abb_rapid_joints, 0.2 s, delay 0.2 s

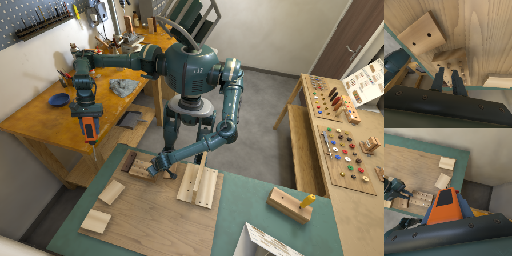R joints 95 72 -83 112 -95 76 14, 493 -315 344, 44 13 -89, 43 -90 8, 42. L joints 77 8 -106 66 -68 58 108, 454 -63 84, -23 -39 -89, 86 -51 0, 20. Torso joints 482. Base. Camera 908 212 978, -66 -13 -74, -25 97 5
T_ROB_R: MoveAbsJ [95.2,71.8,-82.5,111.6,-95.0,75.9,14.3], vmax, fine, tool0;
T_ROB_R: g_MoveTo 41.8;
T_ROB_L: MoveAbsJ [76.5,7.9,-105.5,66.2,-68.4,57.7,108.4], vmax, fine, tool0;
T_ROB_L: g_MoveTo 19.9;
Set_torso [481.7];
Set_base [0.0,0.0,0.0];

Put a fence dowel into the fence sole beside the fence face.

T_ROB_R: MoveAbsJ [95.3,71.8,-82.4,111.7,-95.0,76.0,14.3], vmax, fine, tool0;
T_ROB_R: g_MoveTo 31.8;
T_ROB_L: MoveAbsJ [74.9,6.8,-106.1,63.9,-68.9,57.2,107.3], vmax, fine, tool0;
Set_base [-0.1,0.0,0.0];
